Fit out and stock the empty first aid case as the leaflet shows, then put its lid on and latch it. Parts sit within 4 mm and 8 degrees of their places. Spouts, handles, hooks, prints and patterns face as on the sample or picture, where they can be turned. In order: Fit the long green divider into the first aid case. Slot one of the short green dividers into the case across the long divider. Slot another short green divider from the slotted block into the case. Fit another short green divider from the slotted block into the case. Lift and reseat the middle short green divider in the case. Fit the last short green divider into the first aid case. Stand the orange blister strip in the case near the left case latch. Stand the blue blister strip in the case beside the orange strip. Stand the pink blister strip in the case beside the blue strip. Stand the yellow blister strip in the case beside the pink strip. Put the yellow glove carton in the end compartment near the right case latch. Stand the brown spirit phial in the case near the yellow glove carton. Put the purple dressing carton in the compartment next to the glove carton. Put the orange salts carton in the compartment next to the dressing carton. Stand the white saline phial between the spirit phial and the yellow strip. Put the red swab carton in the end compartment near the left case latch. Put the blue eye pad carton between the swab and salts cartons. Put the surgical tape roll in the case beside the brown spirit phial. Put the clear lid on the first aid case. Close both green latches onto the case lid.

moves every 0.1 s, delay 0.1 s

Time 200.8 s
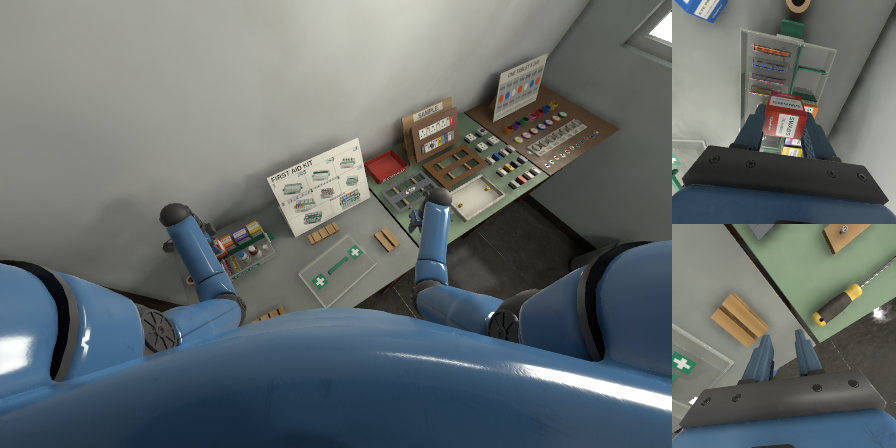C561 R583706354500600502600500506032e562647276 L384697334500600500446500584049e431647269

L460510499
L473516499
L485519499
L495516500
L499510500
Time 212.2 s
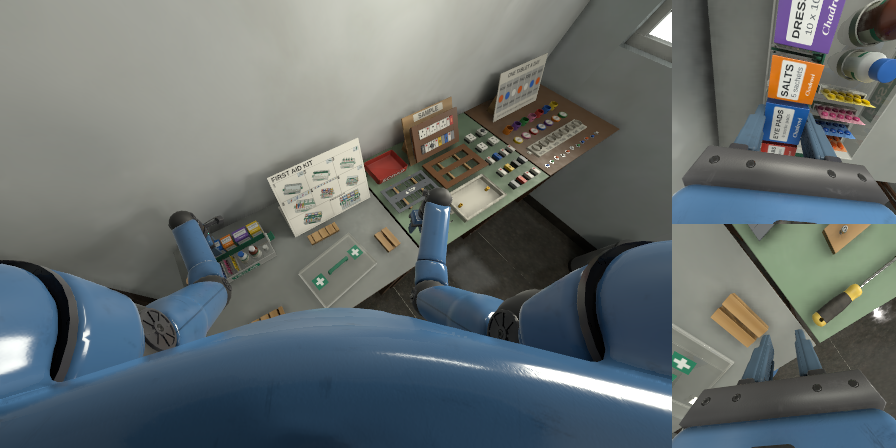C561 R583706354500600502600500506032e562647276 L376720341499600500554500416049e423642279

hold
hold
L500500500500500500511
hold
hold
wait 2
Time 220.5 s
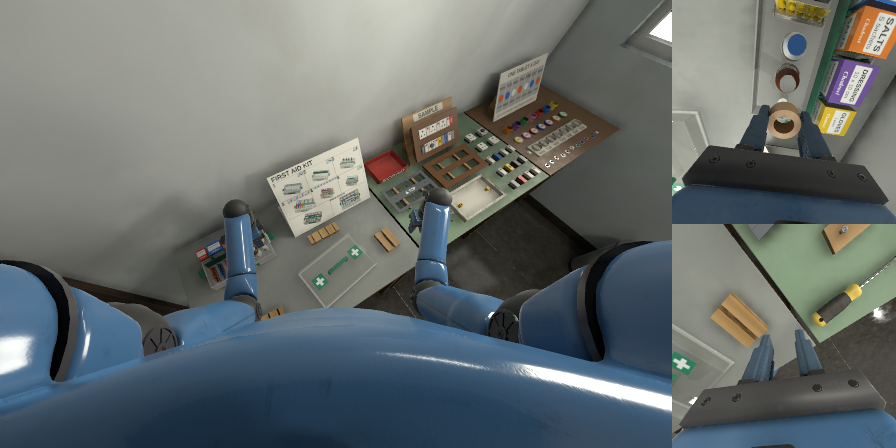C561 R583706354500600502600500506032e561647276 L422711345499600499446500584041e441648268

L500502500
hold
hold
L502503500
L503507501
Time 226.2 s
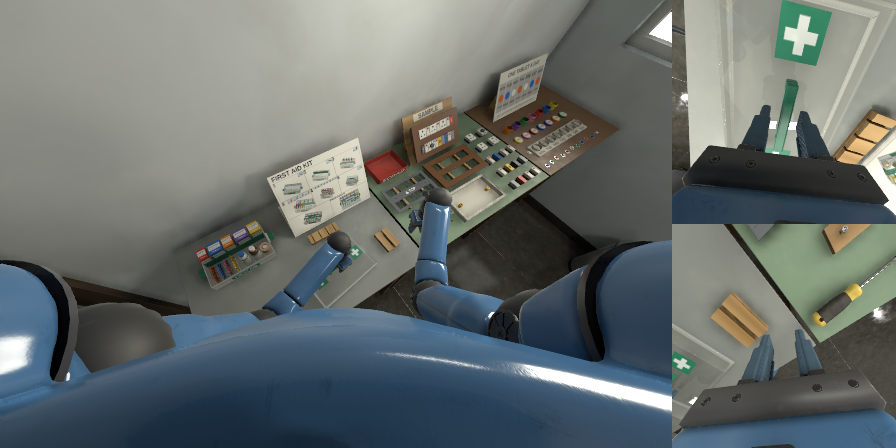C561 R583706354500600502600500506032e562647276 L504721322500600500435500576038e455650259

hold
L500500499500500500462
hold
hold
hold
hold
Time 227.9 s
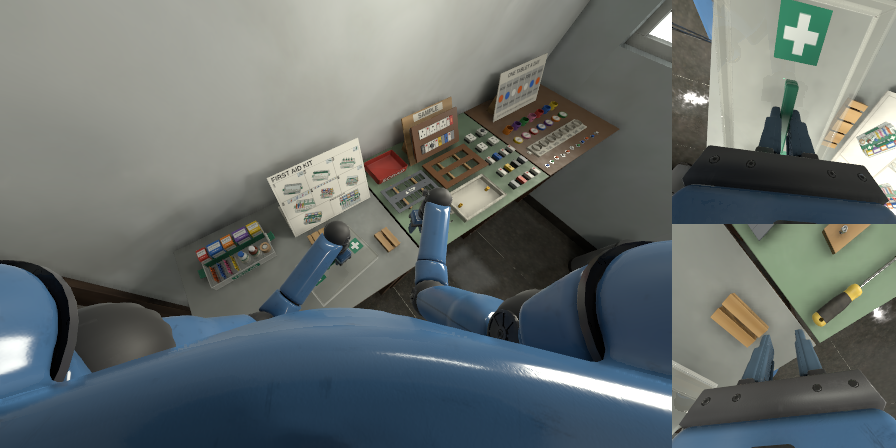C561 R583706354500600502600500506032e561647276 L501701322500600500435500576014e454650258

L454487504
L445493504500501500500
L441497504500502500500
L440498505501502501500
L439497505501502501500
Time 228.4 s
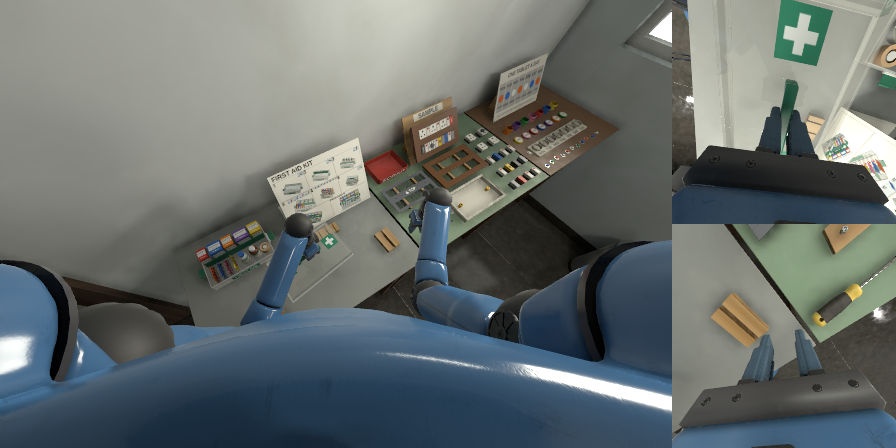C561 R583706354500600502600500506032e562647276 L473696324501600500438501578014e448651251

L439497505500502501500
L440498506
L440498508500502501500
L439498510
L439499511500502501500
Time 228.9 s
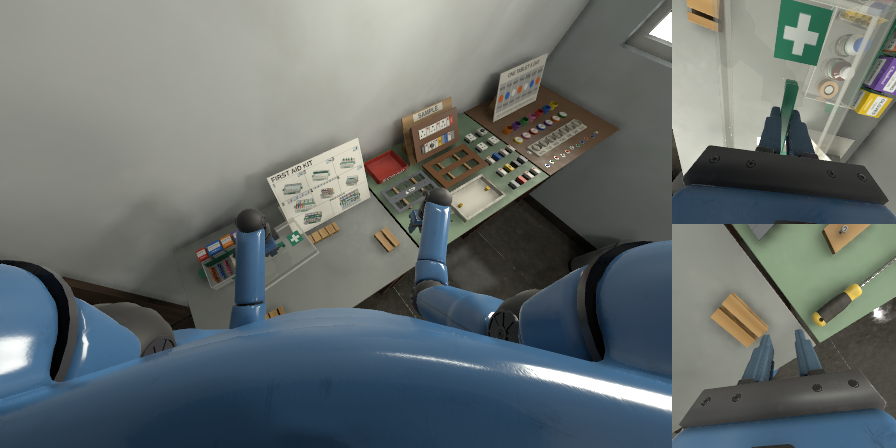C561 R583706354500600502600500506032e561647276 L440694328501600500441501581014e446651249

L440499512500503502500
L440499513500503502500
L443500513500502501500
L447503512500502501500
L458507509500502501500
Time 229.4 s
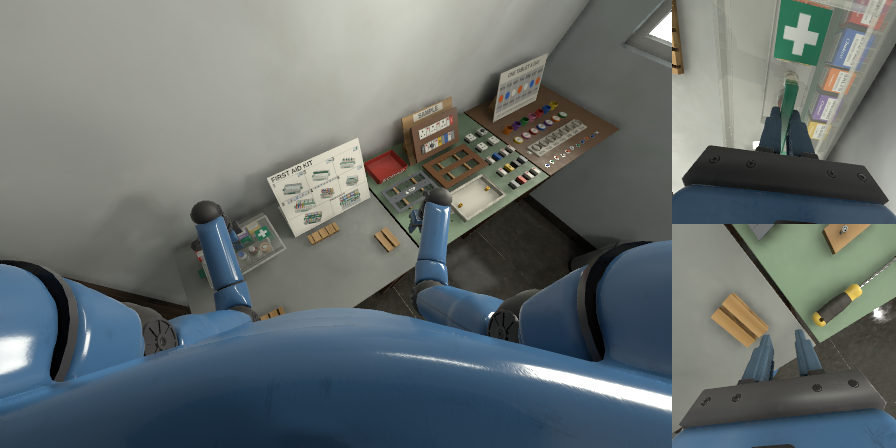C561 R583706354500600502600500506032e562647276 L408695335500600500445500583014e441650261

L470510507
L484511504
L494509502
L499504501
hold
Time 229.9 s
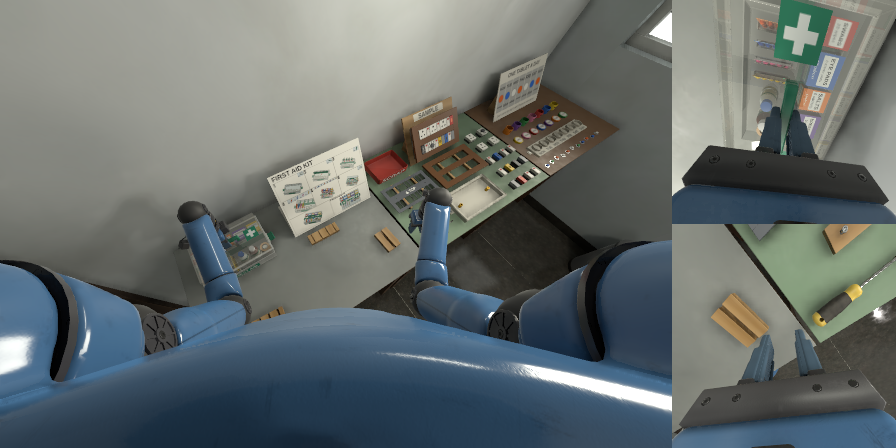C561 R583706354500600502600500506032e562647276 L396700337500600500446500584014e436648268

hold
hold
L500507500
L500515500500501499500
L500519500
L499519500
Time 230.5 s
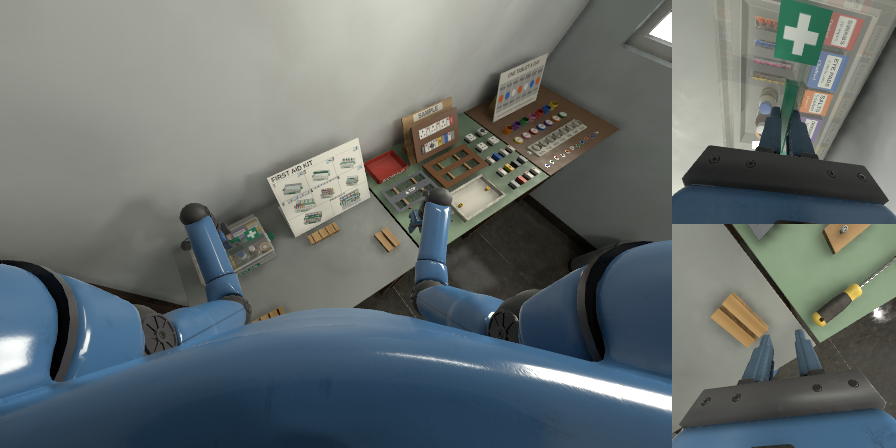C561 R583706354500600502600500506032e562647276 L396704337500600500446500584014e435648268

L500515500
L500509500
L500505500
L500504499
L501502499
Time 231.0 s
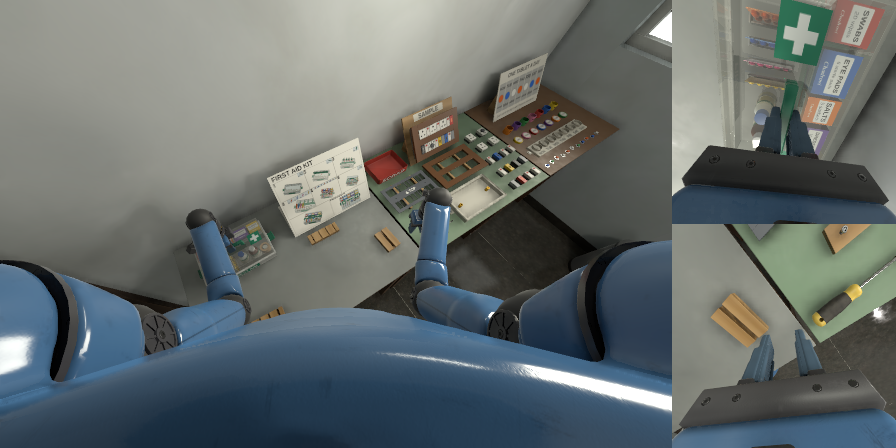C561 R583706354500600502600500506032e562647276 L396711337500600500446500584014e435648268

hold
hold
L500500500
hold
hold
hold
L500499500500500500500
hold
hold
hold
L500499500500500500516
L500500500
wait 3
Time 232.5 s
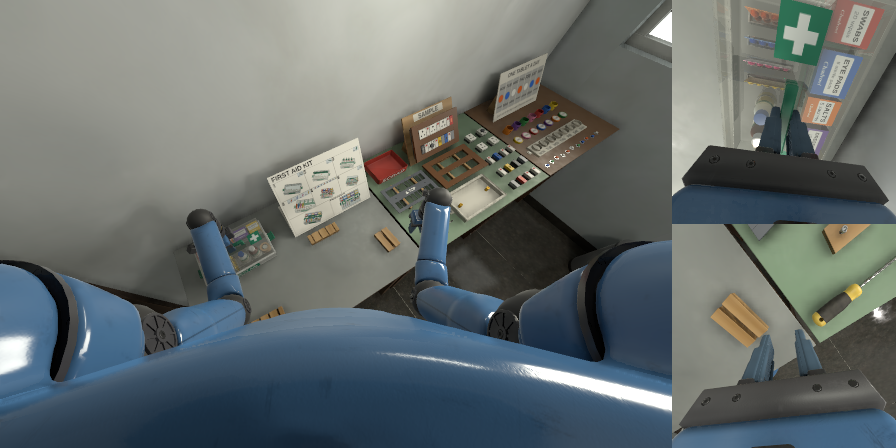C561 R583706354500600502600500506032e561647276 L396711338500600500446500584014e435648268

hold
hold
hold
hold
R500496500 L500497499
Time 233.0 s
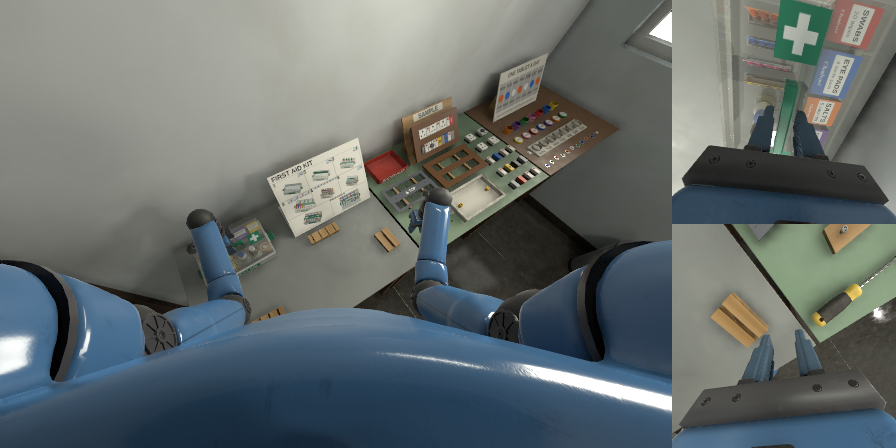C561 R583706354500600502600500506032e562647276 L396711338500600500446500584030e435648268

R500489500 L500493499501499499540
R500480500 L497487497502495498540
R500472500 L492480495504488496540
R500472500 L486478491507480492536
R500479500 L481480488510472488500
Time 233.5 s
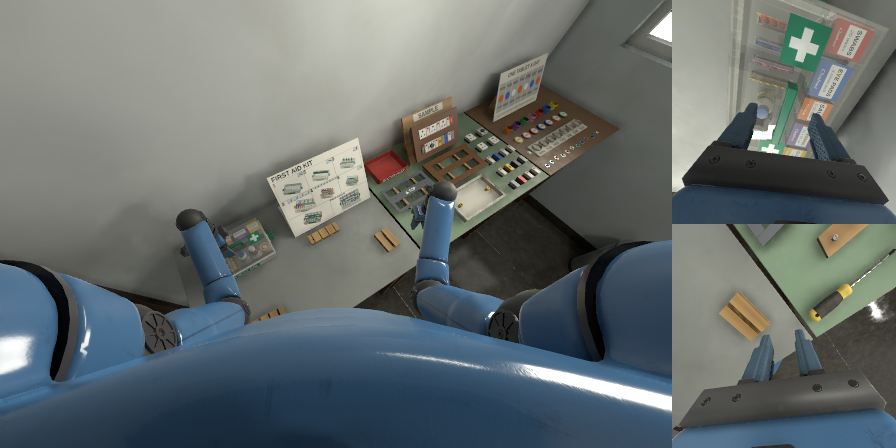C561 R583696354500600503600500506032e561647276 L394704336505600505436499576079e435648266

R500488500 L477482486510467485500
R500495500 L475483484509465482500
L474483484508464479500
L474483485506465477500
L474483485505467475500
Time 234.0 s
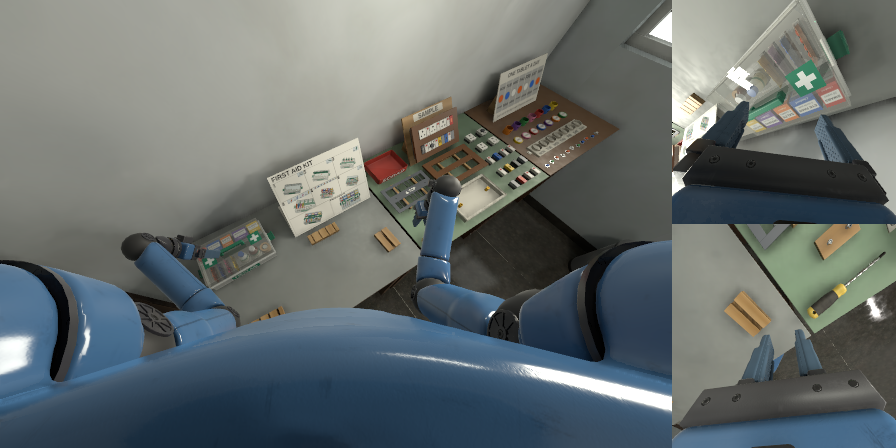C561 R583692354500600502600500506032e562646277 L380695328526591532404519523094e430648261

L474482484503468473500
L476483484502471473500
L478484486501475475500
L483487489500482480500
L488492493499488486500
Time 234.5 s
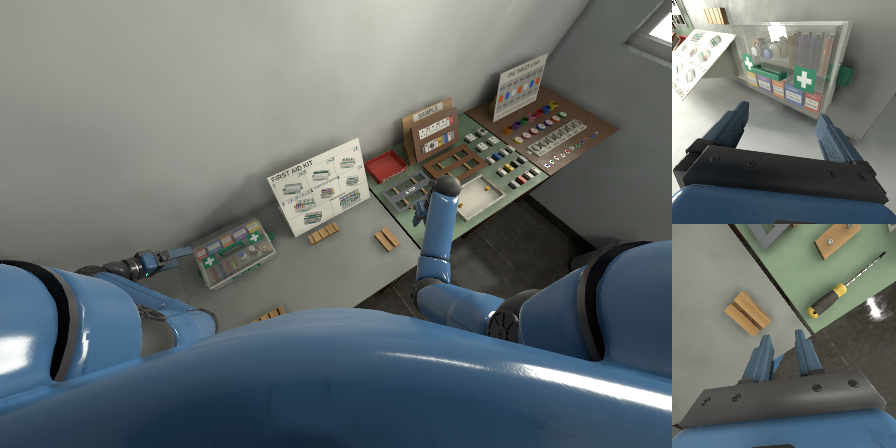C561 R583692354500600502600500506032e562646277 L367685320542572555426563475094e418645259

L494496496499493492500
L498498499500498497500
hold
hold
hold
R500502500 L500503499
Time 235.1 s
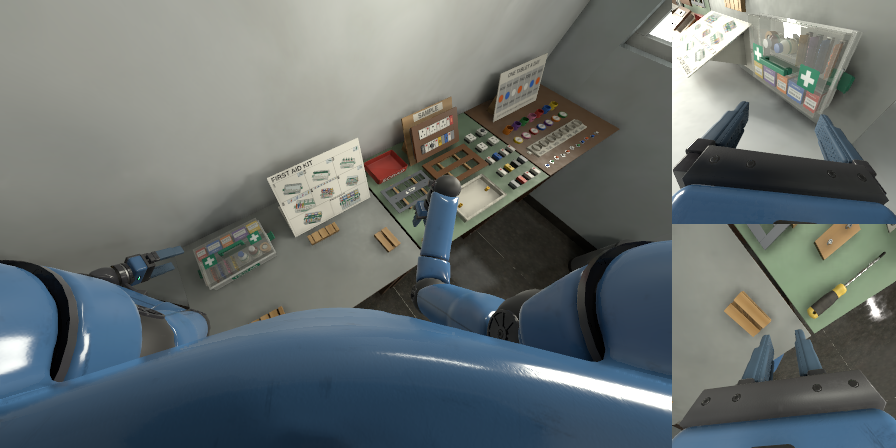C561 R583692354500600502600500506032e562646277 L364684318545568558436570469094e414644259

R500509500e500509500 L500510500e500509500
R500518500e500518500 L500517500e500518500
R500523500e500522499 L500522500e500522500
R500524500e500521499 L500524500e500521500
R500523500e500521499 L500523500e500521500
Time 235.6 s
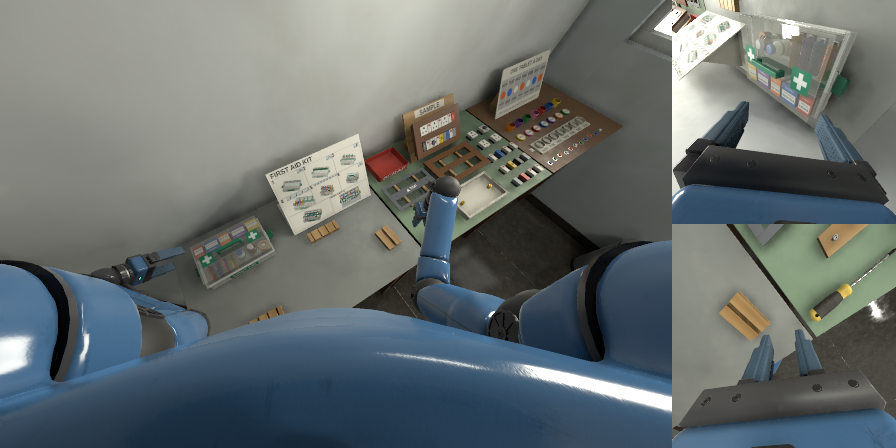C561 R583693355500600502600500506032e562646277 L365685318545568558436570469094e414644259

R500518500e500520500 L500518500e500521500
R500510500e500518501 L500511500e500518500
hold
hold
hold
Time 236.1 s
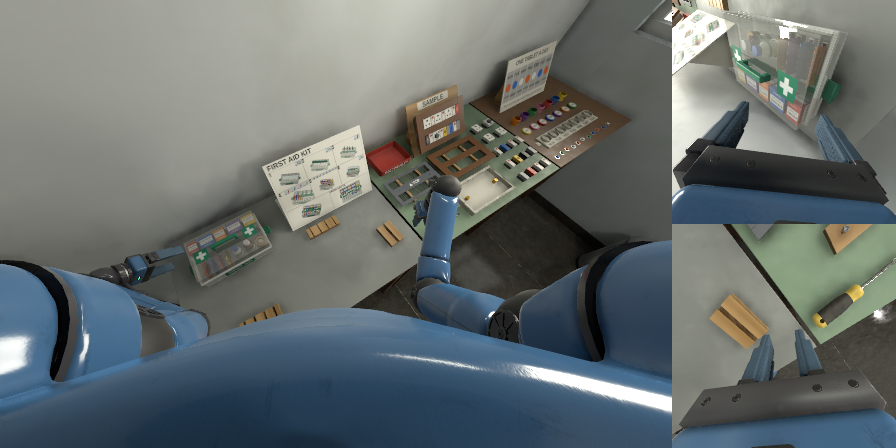C561 R583691354500600502600500506032e562646277 L365683318545568558436570469094e414644259

R500501499
hold
L500501500500499499500
L501504499500497497500
L501509499499496495500
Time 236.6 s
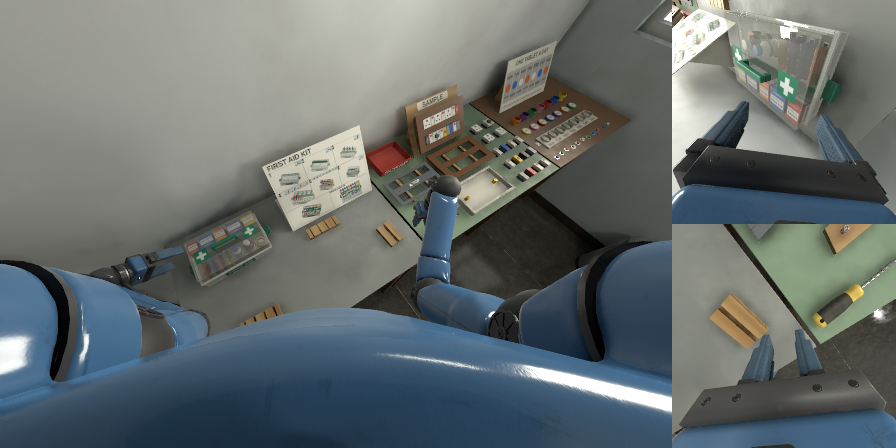C561 R583692354500600502600500506032e562646277 L365684318545567559437571468094e414644259

L501517499499496495500
L500520499500497496500
L500518500500498498500
L500512500
L500505500
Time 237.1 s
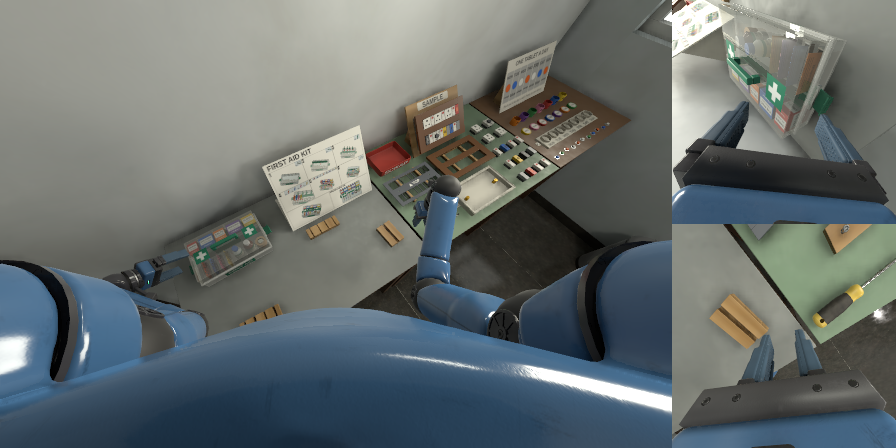C561 R583692354500600502600500506032e562646277 L365693318547564561444575464094e413644258

hold
hold
hold
R492499500501495501540
R482499500501489503540
R468499501502481505540
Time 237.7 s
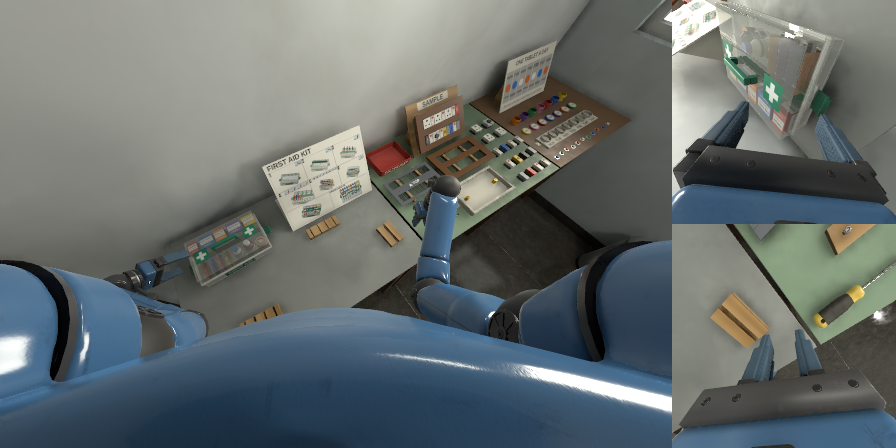C561 R582692354499600503600501510032e561647277 L365694318546565561444574464094e413644258

R455498501504473507540
R445498501507466509540
R439498501508463509540
R436497501510462509540
R436497501512462509540
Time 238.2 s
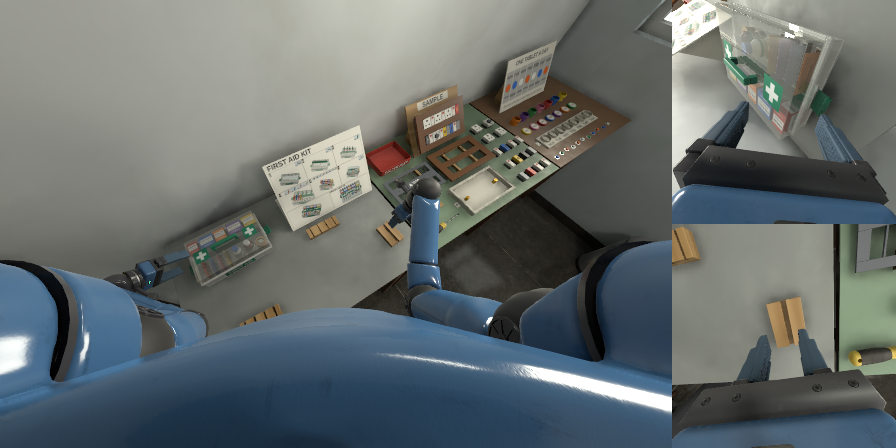C561 R556691355483598508580509560047e557648273 L365694318546565561444574464094e413644259

R437497502514462509532
R436497501516463508500
R437497501517464507500
R437496501519464507500
R436495502521465507500
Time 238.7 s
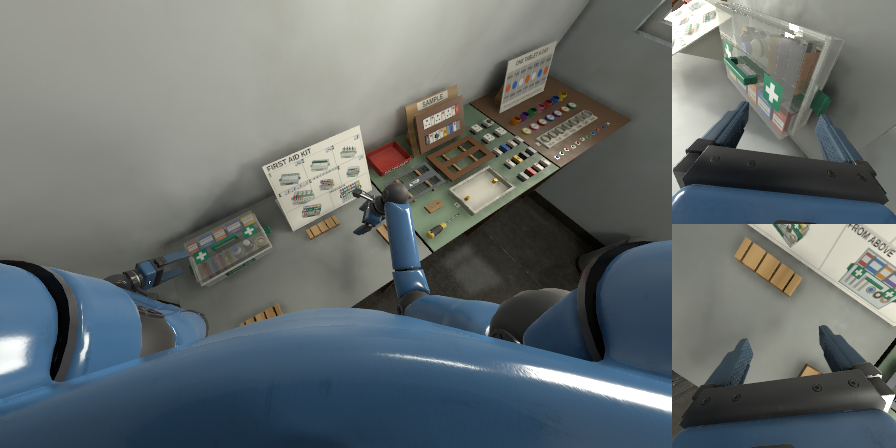C561 R521689356462591514519493598094e552649270 L365694318546565561444574464094e413644259

R436496502522467506500
R437496502523467506500
R437495501525468505500
R437495501527469505500
R437495502528470505500
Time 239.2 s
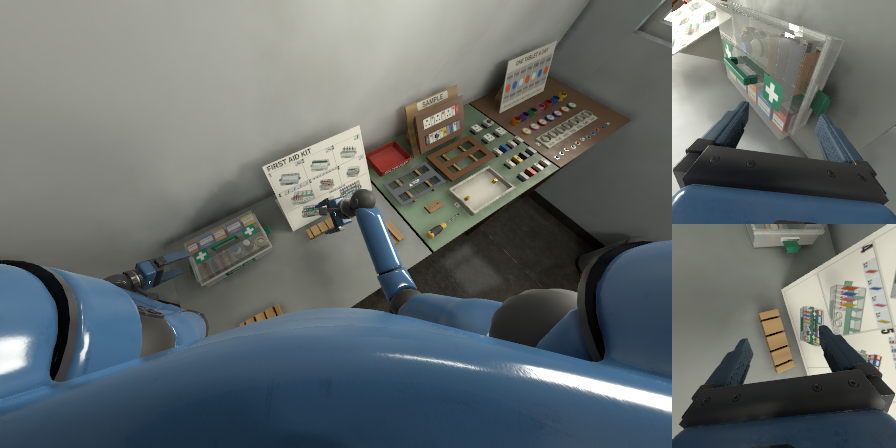C561 R485687357442579520461452579094e547648271 L365694318546565561444574464094e413644258

R437495502529472504500
R438495502530474503500
R438495502532475503500
R439496501532476503500
R446500501530480503500
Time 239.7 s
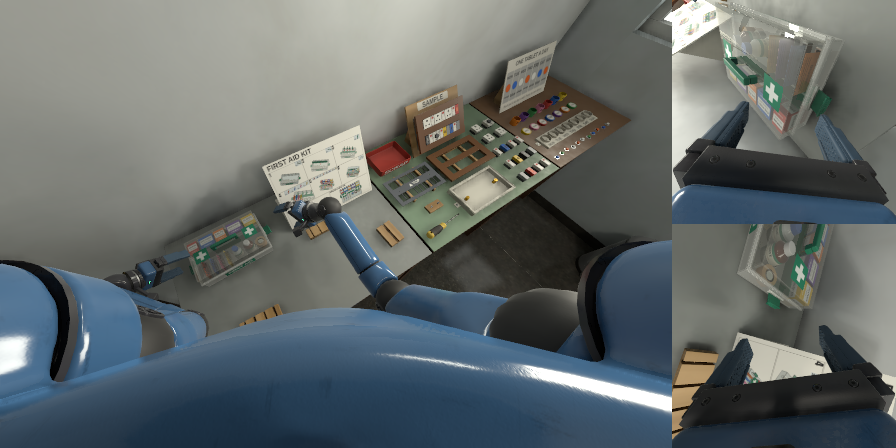C561 R451685358426563524438422513094e537645277 L365694318546565561444574464094e413644259

R455506502525484502500
R470513501518490501500
R483517501511495501500
R493517501
R499512501501499500500
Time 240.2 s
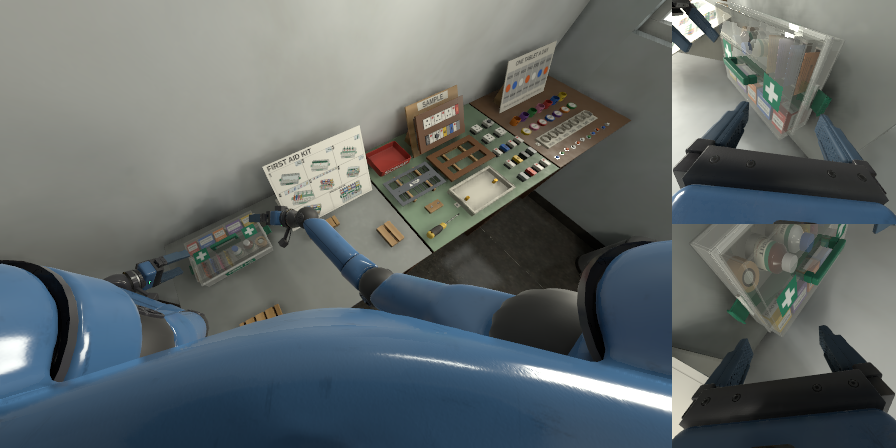C561 R429690359418550527443425465094e527640283 L365694318546565561444574464094e413644258

R501506500
hold
R501501500
hold
R500501500 L500501500
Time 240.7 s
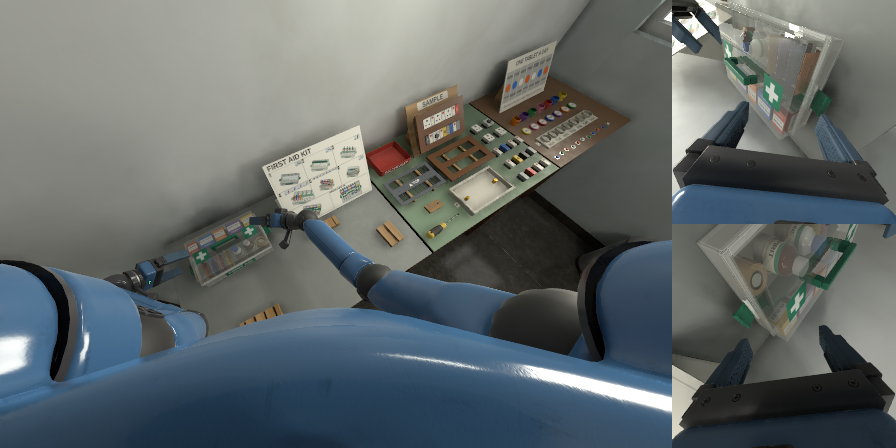C561 R429693359417550526444426464094e526639285 L365694318546565561444574464094e413644259

R499509500500501500500 L499510500
R498518500 L497519500
R498520500 L498521501
R498519500 L500519501499500500500
R498514498 L502515501
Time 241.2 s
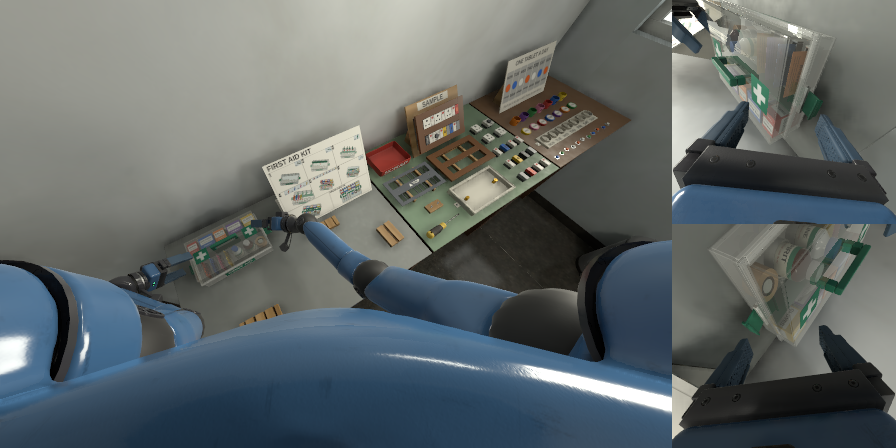C561 R428700359418550527443426464094e523637287 L364700318547564561444575464094e411643259

R498508497 L503509502
R496504497 L505503503
R495502497 L506500503
R495500496 L505500503
R496499497 L504500503
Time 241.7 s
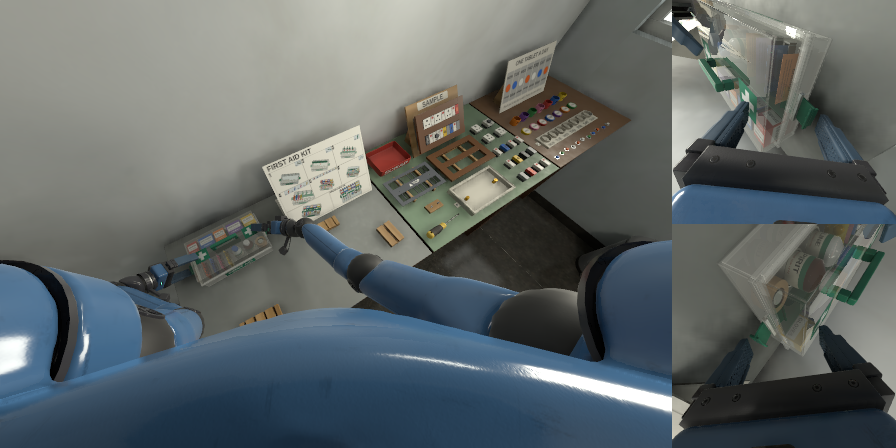C561 R426704358418550527443426464094e520634290 L366705320547565560444574463094e411643260

R497497499 L503498502
R499496499500500500482 L502496500500500500482
R500495499 L501494500
R500494499 L501494500
R500495499 L501496500
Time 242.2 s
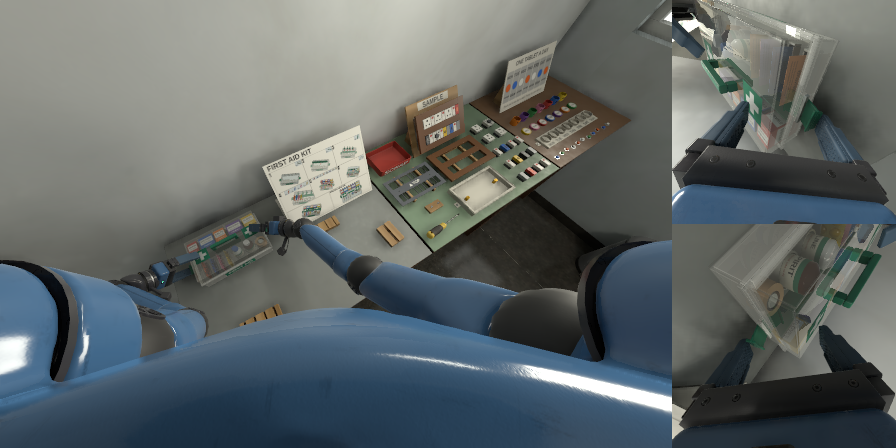C561 R425703357418550527443426464087e520635289 L367704320546565560443574463094e413643260

R501497500 L500498499
R502499501 L498499499
R503499502 L497499499
L498499499
hold
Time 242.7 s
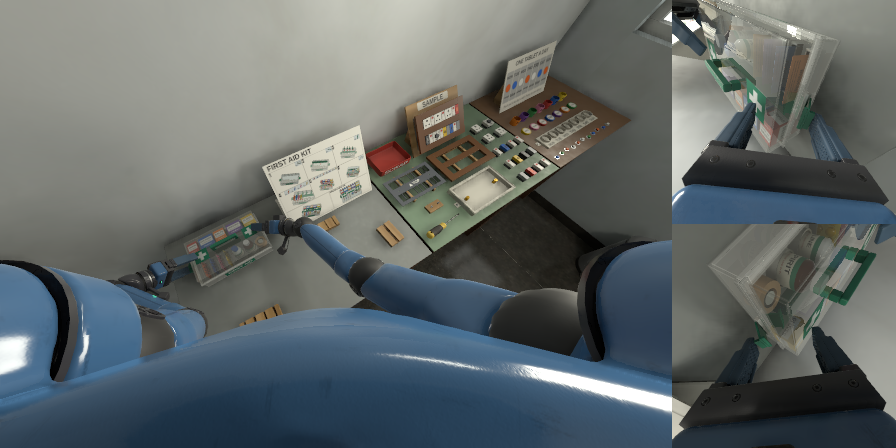C561 R426702357418550527443426464076e521636288 L367703320547565560444574463076e412643260

R500500500
R500500500500500500460 L500500499500500500460
hold
hold
hold
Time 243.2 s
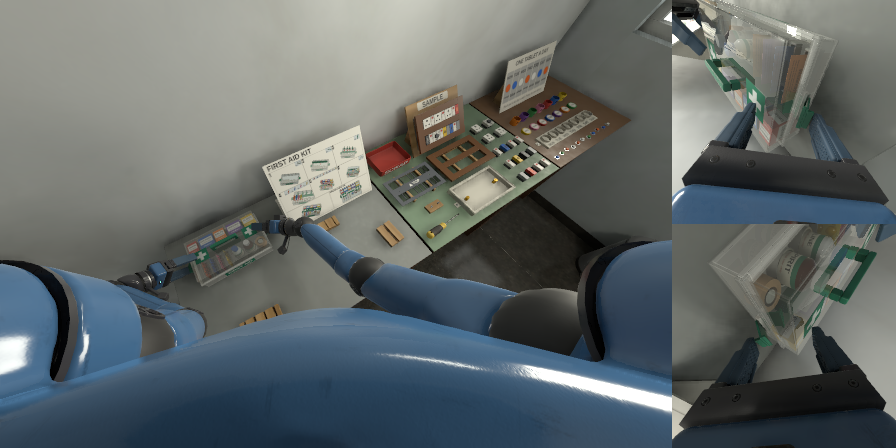C561 R426702357418550527443426464076e521636288 L366703320547565560444574463071e412643260

hold
hold
hold
hold
L500503500499500502500
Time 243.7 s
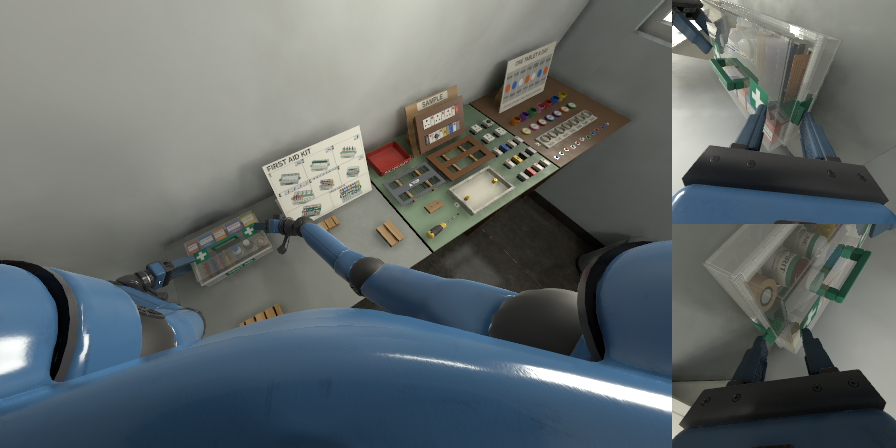C561 R425701357417549527445425465049e521636288 L366702320548563561445576464048e411643260

hold
hold
hold
hold
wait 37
R501504500501500498516 L500503500499500502516
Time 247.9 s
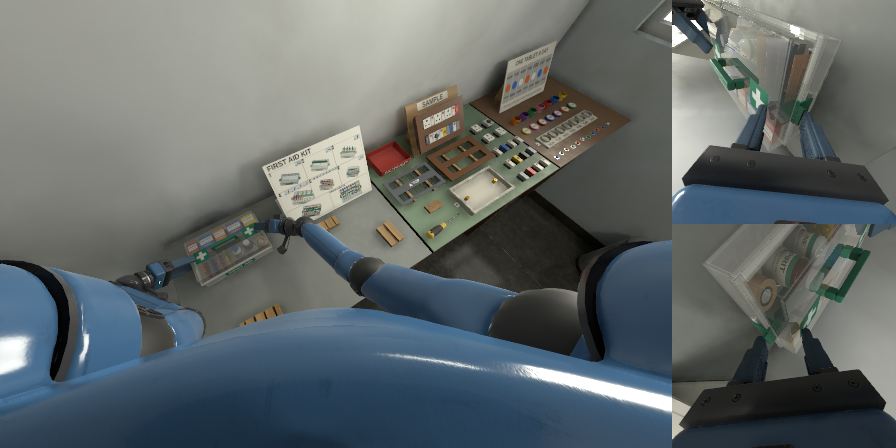C561 R425701357417548526445424465048e521636288 L366702320548563561445576464048e411643260

hold
R501504500501500497500
hold
hold
hold
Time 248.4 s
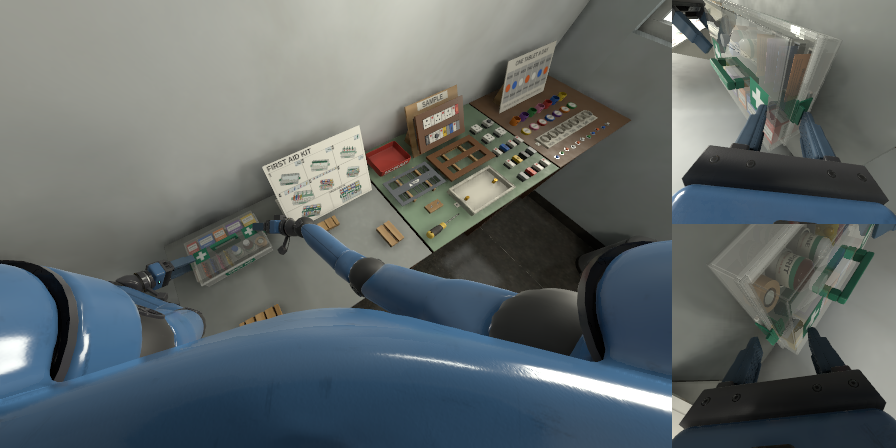C561 R426702357417549527444425465064e521636288 L366701320548563561445576464047e411643260

L500504500
hold
hold
hold
hold
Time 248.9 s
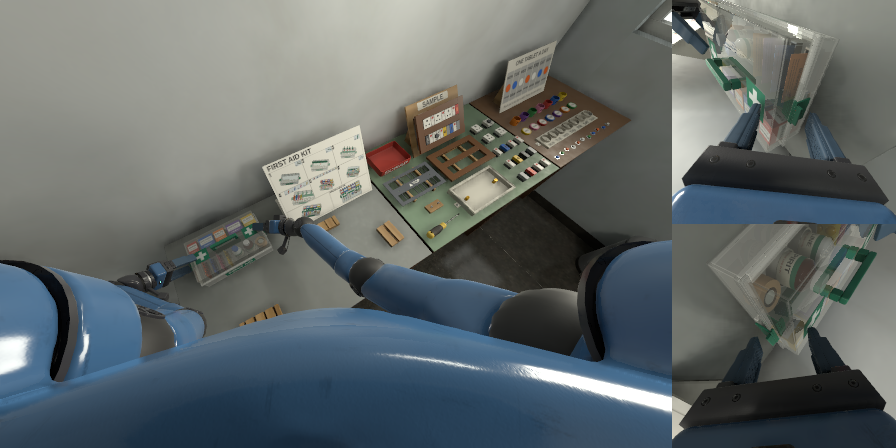C561 R426702357418550527443426464064e521636288 L366703320547564561444575464064e412643260

hold
L496495497500500500510
R501499501500500500510 L492490494
R505496503 L494487496
R508492505 L499485499
R506489503 L501475500
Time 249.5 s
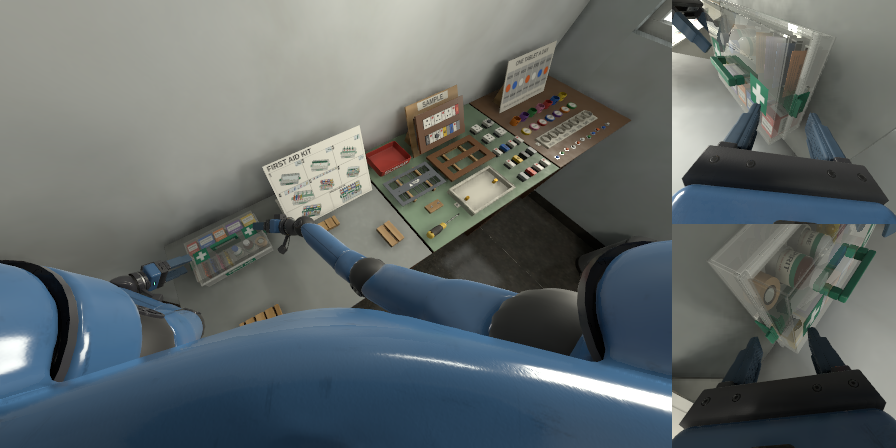C561 R427701358418550527443426464064e522636288 L364699318547565561444574464070e411643259

R502487501 L501465500
R500480499 L500462500
R500473497500500499520 L500464500500500500520
R500468491499500496500 L500472500
R501466483497499492500 L500482500
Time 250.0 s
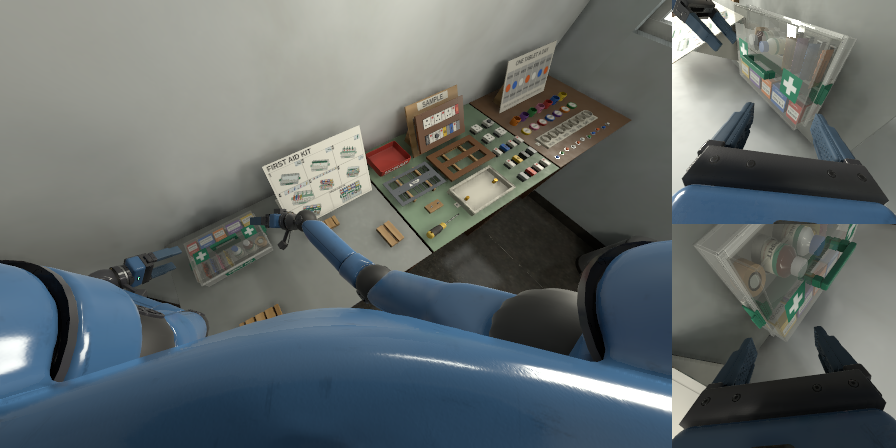C561 R428691358418551527443426464088e526640284 L364681318546565561444574463087e413644258

R502467473495499487500 L500491500
R503470466494500483500
R504475464494500482500 L500500500
R504480467495500483500
R502485475496500488500
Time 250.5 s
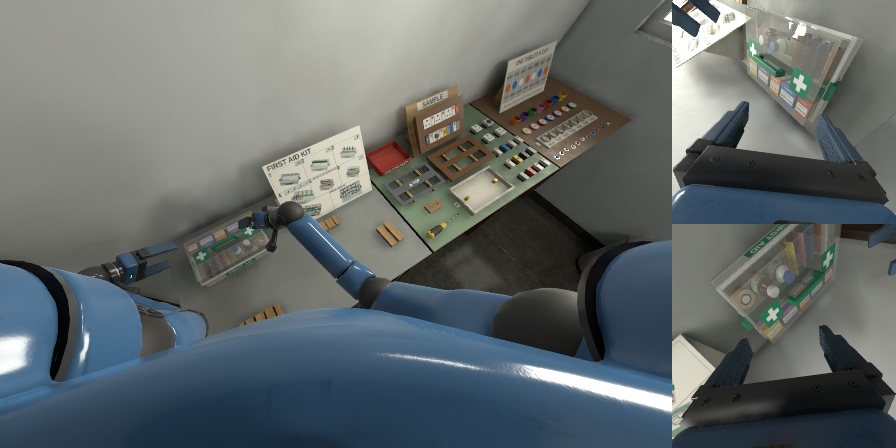C561 R430673342436574521424442471094e525642276 L364676319546565560444574464094e413644259

R501491484497500492500
R501496492
hold
hold
hold
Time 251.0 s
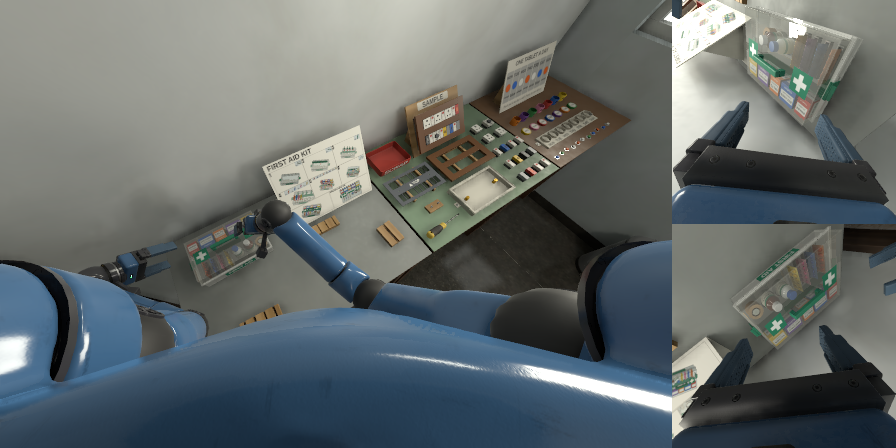C561 R431669336444581519418450473094e524642276 L364677319546565561444574464094e413644259

hold
hold
hold
hold
hold
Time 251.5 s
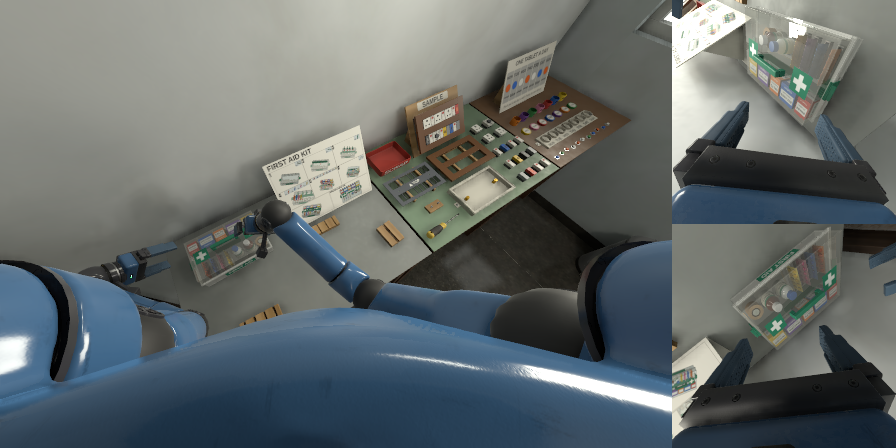C561 R431669336444581518418449473094e524642276 L364677319546565561444574464094e413644259

R500500499
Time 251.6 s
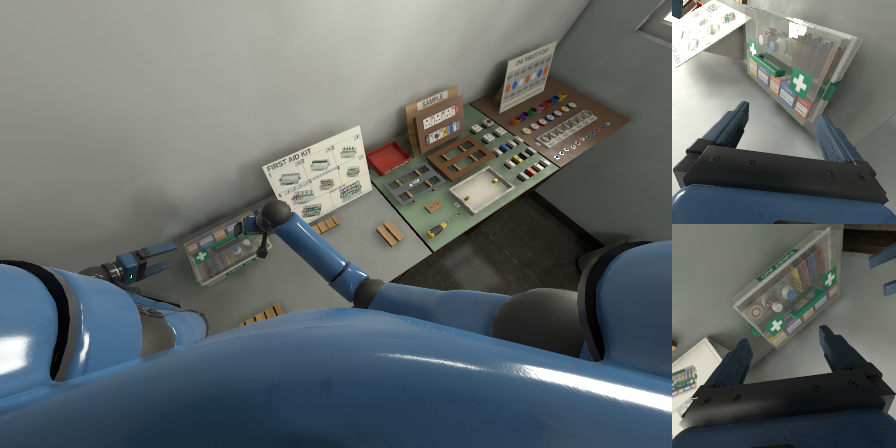C561 R431669336444581518418449473094e524642276 L364677319546565561444574464094e413644259

done
